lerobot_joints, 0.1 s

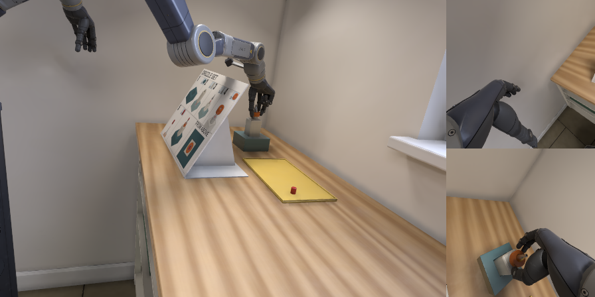R joints 22 44 -19 44 12 -50 1, 674 -339 977, 0 -1 -100, 98 -18 0, 39, tips 14 20 124, 24 75 125, 6 74 125, -10 40 59, -21 39 54. L joints 62 43 -93 131 11 -109 69, 386 199 1131, 0 -1 -100, -91 -42 0, 96, tips 15 12 123, 21 -106 124, 4 -106 125, -13 -107 122, -28 -104 102. Torso joints 789. Base. Camera -421 -699 1184, 88 38 -30, 43 -90 12
{"right_j1.pos": 21.8, "right_j2.pos": 44.4, "right_j3.pos": -18.5, "right_j4.pos": 44.0, "right_j5.pos": 11.6, "right_j6.pos": -49.9, "right_j7.pos": 1.5, "right_grip.pos": 41, "right_thumb_x.pos": 13.8, "right_thumb_y.pos": 19.8, "right_thumb_z.pos": 124.0, "right_index_x.pos": 24.2, "right_index_y.pos": 74.9, "right_index_z.pos": 125.1, "right_middle_x.pos": 6.1, "right_middle_y.pos": 73.6, "right_middle_z.pos": 124.6, "right_ring_x.pos": -9.7, "right_ring_y.pos": 39.9, "right_ring_z.pos": 59.2, "right_little_x.pos": -21.3, "right_little_y.pos": 39.2, "right_little_z.pos": 53.6, "left_j1.pos": 62.0, "left_j2.pos": 42.8, "left_j3.pos": -92.7, "left_j4.pos": 131.2, "left_j5.pos": 10.8, "left_j6.pos": -108.5, "left_j7.pos": 69.4, "left_grip.pos": 100, "left_thumb_x.pos": 15.1, "left_thumb_y.pos": 12.0, "left_thumb_z.pos": 123.1, "left_index_x.pos": 21.1, "left_index_y.pos": -105.7, "left_index_z.pos": 124.2, "left_middle_x.pos": 4.0, "left_middle_y.pos": -106.2, "left_middle_z.pos": 125.3, "left_ring_x.pos": -12.5, "left_ring_y.pos": -106.9, "left_ring_z.pos": 121.5, "left_little_x.pos": -28.1, "left_little_y.pos": -104.4, "left_little_z.pos": 102.2, "t1.pos": 788.9, "forward.pos": 0.0, "left.pos": 0.0, "turn_left.pos": 0.0}

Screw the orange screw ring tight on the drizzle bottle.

{"right_j1.pos": 25.9, "right_j2.pos": 48.9, "right_j3.pos": -20.8, "right_j4.pos": 36.5, "right_j5.pos": 34.3, "right_j6.pos": -50.6, "right_j7.pos": -31.4, "right_grip.pos": 32, "right_thumb_x.pos": 14.8, "right_thumb_y.pos": 24.8, "right_thumb_z.pos": 124.0, "right_index_x.pos": 24.2, "right_index_y.pos": 70.9, "right_index_z.pos": 125.1, "right_middle_x.pos": 6.1, "right_middle_y.pos": 69.5, "right_middle_z.pos": 124.6, "right_ring_x.pos": -9.7, "right_ring_y.pos": 39.9, "right_ring_z.pos": 66.1, "right_little_x.pos": -21.3, "right_little_y.pos": 39.2, "right_little_z.pos": 59.5, "left_j1.pos": 62.0, "left_j2.pos": 42.8, "left_j3.pos": -92.8, "left_j4.pos": 131.3, "left_j5.pos": 10.7, "left_j6.pos": -108.5, "left_j7.pos": 69.4, "left_grip.pos": 100, "left_thumb_x.pos": 15.1, "left_thumb_y.pos": 12.0, "left_thumb_z.pos": 123.1, "left_index_x.pos": 21.1, "left_index_y.pos": -105.7, "left_index_z.pos": 124.2, "left_middle_x.pos": 4.0, "left_middle_y.pos": -106.2, "left_middle_z.pos": 125.3, "left_ring_x.pos": -12.5, "left_ring_y.pos": -106.9, "left_ring_z.pos": 121.5, "left_little_x.pos": -28.1, "left_little_y.pos": -104.4, "left_little_z.pos": 102.2, "t1.pos": 789.2, "forward.pos": 0.1, "left.pos": 0.1, "turn_left.pos": 0.0}
